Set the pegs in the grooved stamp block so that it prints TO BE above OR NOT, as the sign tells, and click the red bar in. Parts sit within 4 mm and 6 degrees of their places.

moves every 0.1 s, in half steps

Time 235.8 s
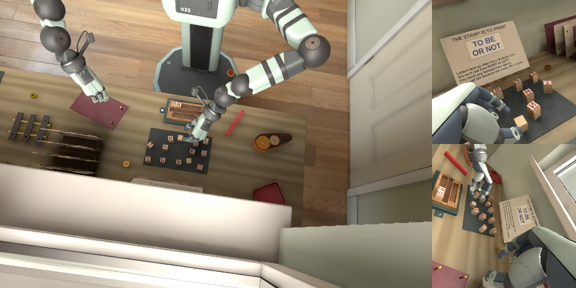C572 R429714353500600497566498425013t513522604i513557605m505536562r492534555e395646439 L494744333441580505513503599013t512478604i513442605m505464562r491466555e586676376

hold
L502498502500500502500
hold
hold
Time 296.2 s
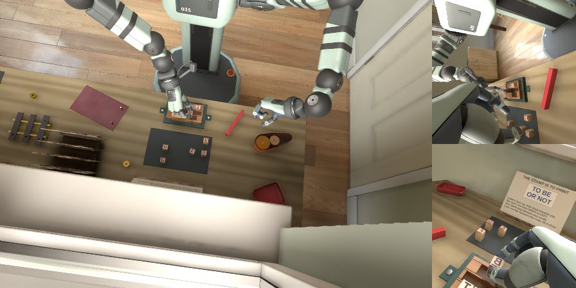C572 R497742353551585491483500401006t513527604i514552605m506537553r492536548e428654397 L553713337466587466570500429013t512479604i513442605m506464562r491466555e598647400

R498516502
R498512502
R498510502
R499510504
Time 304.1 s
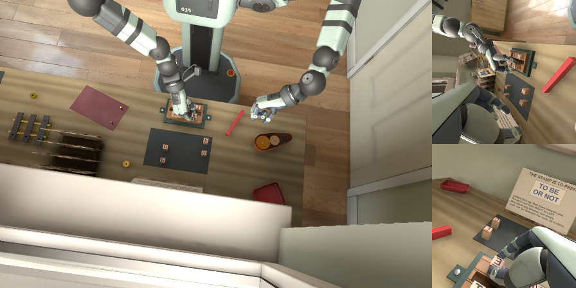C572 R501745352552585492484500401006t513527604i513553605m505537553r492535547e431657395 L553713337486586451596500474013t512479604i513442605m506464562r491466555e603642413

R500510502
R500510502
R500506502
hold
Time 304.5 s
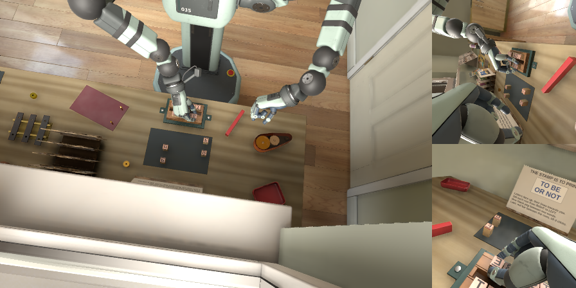C572 R501747352552585492485500401006t513527604i513553605m505537553r492535547e431659394 L553713337486586451596500474013t512479604i513442605m506464562r491466555e603642413

R498500502
hold
hold
hold
Lt500507502i500492501m499499505r500500501
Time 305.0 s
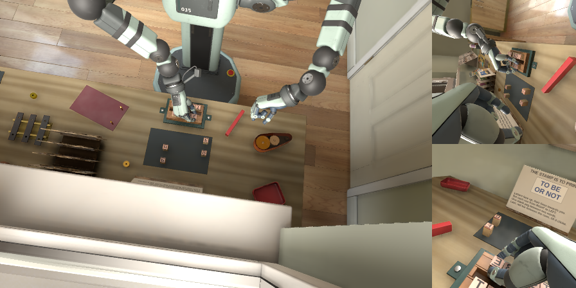C572 R501747352552585492485500401006t513527604i513553605m505537553r492535547e431659394 L553713337486586451596500474013t512479604i513442605m506464562r491466555e603642413

Lt500523501i500475498m498489521r500499513
Lt499539494i502459491m497461534r498479536
Lt499541486i502459484m497434524r497447539
Lt499531485i505473487m500437507r496426517
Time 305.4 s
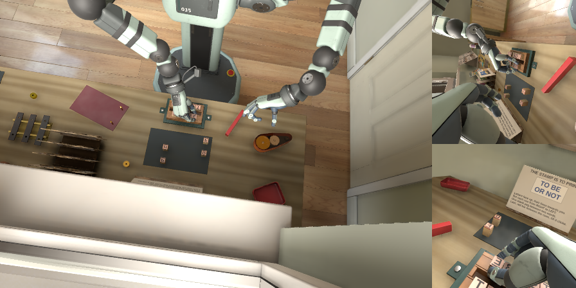C572 R501747352552585492485500401006t513527604i513553605m505537553r492535547e431659394 L553713337486586451596500474080t512515601i514403598m502428597r489447592e603642413

Lt501516488i504487492m501461494r500443497
hold
Lt501502497r502491494
Rt500508498i501493499r500501500 Lm500499499
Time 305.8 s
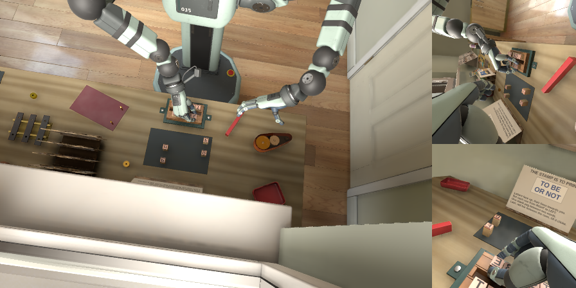C572 R501747352552585492485500401006t513527604i513553605m505537553r492535547e431659394 L553713337486586451596500474080t512530590i518390590m503390592r489391589e603642413

Rt500503499i500498499r500501500
Rt500499500i500500499r500499500
Ri500500499r500499500
Rt500499500i500501500
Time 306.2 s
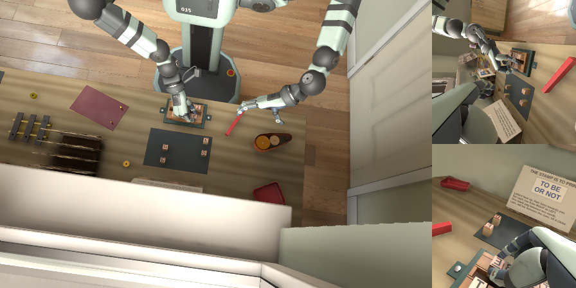C572 R501747352552585492485500401008t513526604i513554604m505537553r492535547e431659394 L553713337486586451596500474080t512531589i518390590m503389591r490389587e603642413

Rt500499500
Rt500498500i500502500
hold
R500494502t500497500i500501500m500500502r500500502
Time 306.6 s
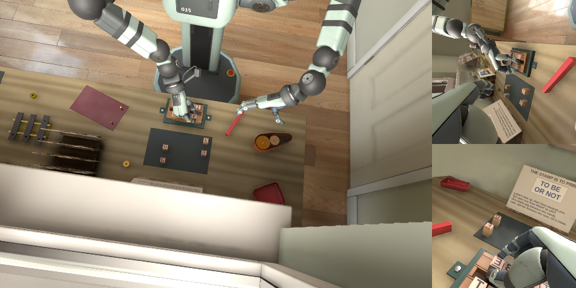C572 R501747352552585492485500401010t512524604i513556604m505537553r492535547e431659394 L553713337486586451596500474080t512531589i518390590m503389591r490389587e603642413

R495472503i500501501m500500505r500499504 L497506505500492500500
R487450503500498500500m500498506r500499505 L492512508498484502500
R460436504500492500500m500499506r500499505 L489520512498476502500
R430436503500488502500t500499500m500500504r500500504 L487524513498470500500
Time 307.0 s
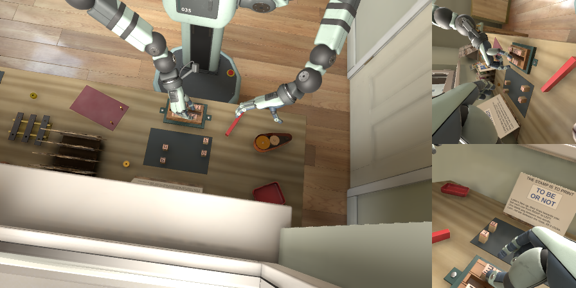C572 R497739352552585493487500401012t512522604i513557605m505536559r492534552e425653399 L552716338491586449599501484080t512531589i518390590m503389591r490389587e604642415

R407448502500486500500i500501500m500501503r500500503e389496568 L483528513498466500500
R399460503500484500500m500500502e388514572 L481528512498464500500
R397466502500484502500m500500502e401520577 L483530513498464500500
R397466502500484502500 L487530513498464500500
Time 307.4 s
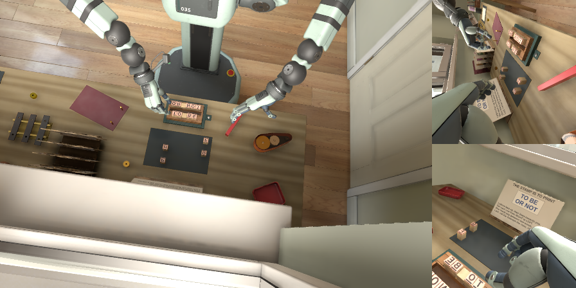C572 R476729353552586498498500400014t512521604i513558605m506536562r492534555e403654415 L549723340505585448599501510080t512531589i518390590m503389591r490389587e603641415

R397464502500486502500 L487530513498466502500
R397464502500486502500 L487528512498466500500
R398466500502486502500 L485528511498464500500
R398466500502486502500 L485530511498464500500e463492463
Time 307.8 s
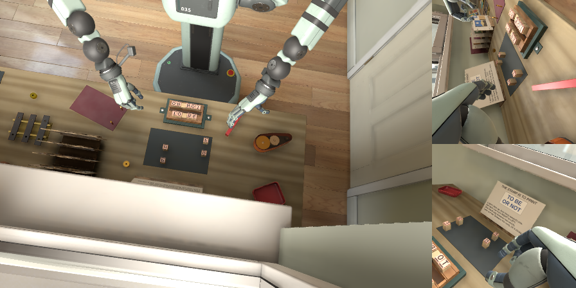C572 R454722353551586504508500400014t512521604i513558605m506536562r492534555e390658431 L547729343518585450593501536080t512531589i518390590m503389591r490389587e597639410

R397466502500484502500 L485530513498466500500
R401466503500484502500 L487528513496466499500
R413470504500488502500 L485526513496464499500
R430476503502490500500 L483528513498464500500
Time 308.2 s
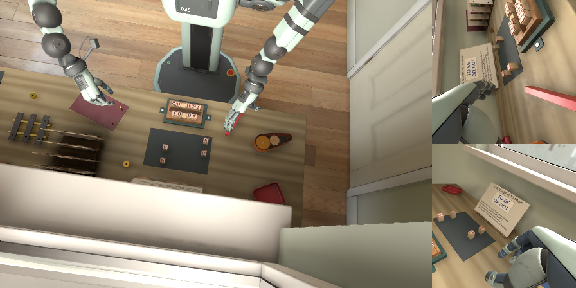C572 R434715353549587509519499402014t512521604i513558605m506536562r492534555e385661441 L544736345531584455581502559080t512531589i518390590m503389591r490389587e584636402

R461486502502494500500 L483528513498464500500
R487494501 L485526511498464500500
L485524513498466500500
L487522513498468500500
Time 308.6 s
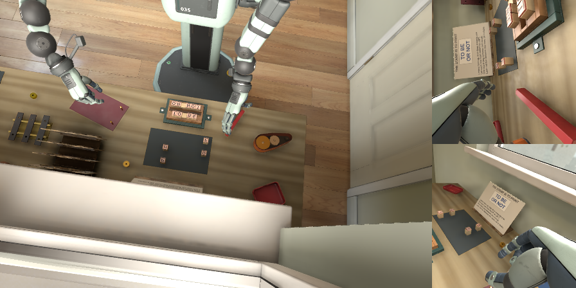C572 R428714353549586511522500402014t512521604i513558605m506536562r492534555e385661441 L541742348542583463564502577080t512531589i518390590m503389591r490389587e552634395

L490518510498474500500
L494512507498482502500
L499506504500490502500
L502502502
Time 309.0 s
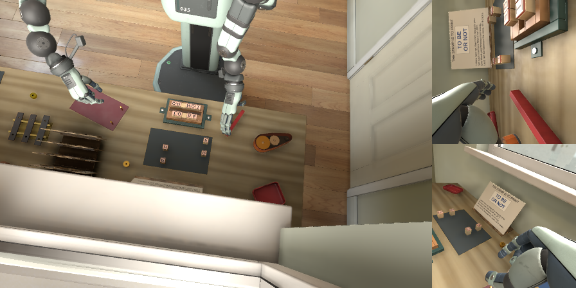C572 R428714353549586511522500402014t512521604i513558605m506536562r492534555e385661441 L539744349547582468553503585080t512531589i518390590m503389591r490389587e536638395

hold
hold
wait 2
R504498501 L504500501
L506500501
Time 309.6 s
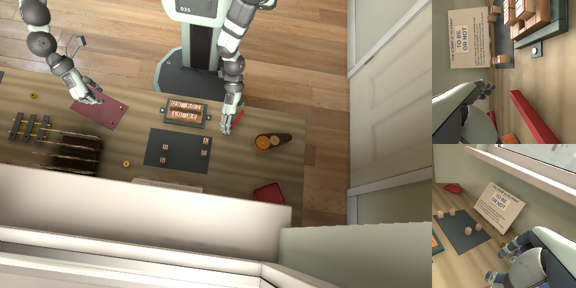C572 R428714353549586511521500402014t512521604i513558605m506536562r492534555e385661441 L539745349547583469552503585080t512531589i518390590m503389591r490389587e536638395

R504498501
hold
hold
L504512499t500499501i500502501m500502501r500502502
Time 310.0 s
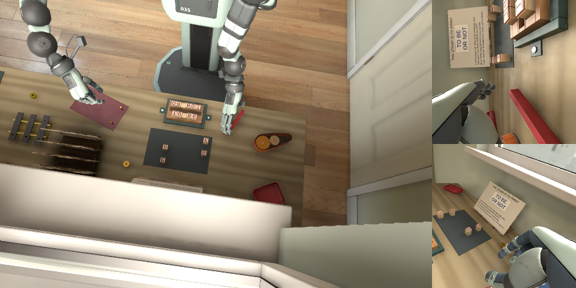C572 R428714353549586511521500402014t512521604i513558605m506536562r492534555e385661441 L539745349547583469552503585080t512531589i518390590m503389591r490389588e536638395

L505524497502502498500t500498502i500503502m500501501
L504530499t500499501i500501501m500501501r500501501
L502528500t500498501i500502501
L502522502t501500500i500500499
